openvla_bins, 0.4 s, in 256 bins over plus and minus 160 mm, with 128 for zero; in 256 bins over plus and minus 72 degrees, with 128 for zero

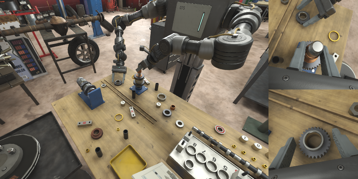R -128 -64 965, -11 99 -12, -99 -10 10, 72. L 34 -138 812, -52 29 80, 62 -52 59, 28. Base. Camera 618, 0 -75 -67

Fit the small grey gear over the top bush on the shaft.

128 129 130 128 128 128 113 128 139 138 128 128 128 38 128 128 128
